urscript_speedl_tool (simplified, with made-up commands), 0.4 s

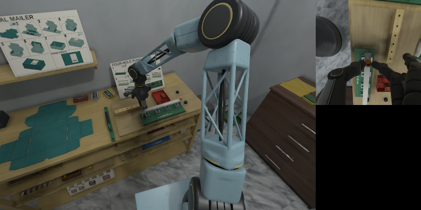R -106 675 659, -2 100 4, -40 -5 91, 16, tips 0 -20 175, 30 102 173, 0 19 177, -30 110 169. Camera 1635, 0 71 70, 100 0 0

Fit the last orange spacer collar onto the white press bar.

speedl(in_tool([0.000, -0.001, 0.023, 0.00, 0.00, 0.00]), a=5)
rq_move(254)
set_thumb([0.000, 0.000, 0.000])
set_index([0.000, 0.000, 0.000])
set_middle([0.000, 0.000, 0.000])
set_ring([0.000, 0.000, 0.000])
